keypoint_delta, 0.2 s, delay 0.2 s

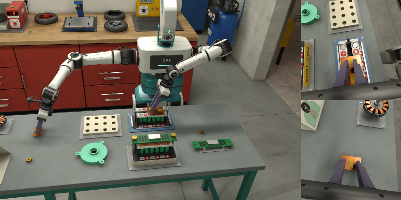R -592 1066 1173, -39 92 -5, -14 0 99, 35. L 50 982 1297, -39 92 -5, -14 0 99, 17. Base. Camera 1094, 2 58 81, 100 -4 0

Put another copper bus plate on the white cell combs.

R500500500 L500511500501501492499501508 B500500500
